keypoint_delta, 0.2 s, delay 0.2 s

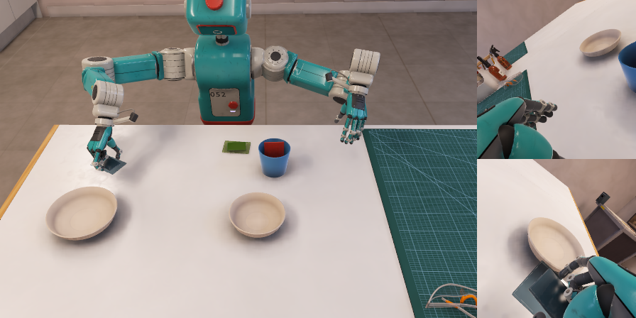R -318 644 752, 21 96 -18, -48 -6 -88, 27, tips 11 6 73, 10 57 73, 4 29 45, -7 27 40, -14 26 36. L 225 607 818, -34 94 -2, -5 0 100, 63, tips 10 8 81, 14 -69 82, 3 -70 83, -8 -70 80, -19 -69 68. Camera 1501, -2 65 76, 100 3 0

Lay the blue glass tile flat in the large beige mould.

R494488434465500447469492482t500512498i502487497m500500498r500500498l500500499 L500500499
